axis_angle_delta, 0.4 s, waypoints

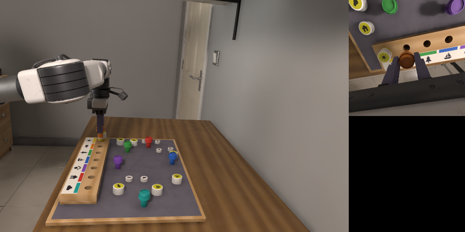R 634 105 115, 1 0 -100, -25 -97 0, 31. Base. Camera 478 -851 459, 41 87 -28, 91 -41 9

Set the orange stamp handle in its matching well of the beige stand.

position: 0.1 0.1 -3.8; gripper: 0.0
base: 0.0 0.0 0.0
